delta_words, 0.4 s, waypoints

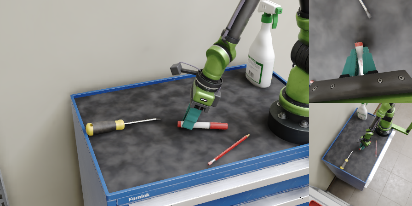R 92 648 929, -32 95 3, 9 0 100, 15. Camera 672, 0 53 85, 100 0 0

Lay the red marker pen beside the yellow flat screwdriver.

R left 20 up 30 near 10 tipaway 0 close 15
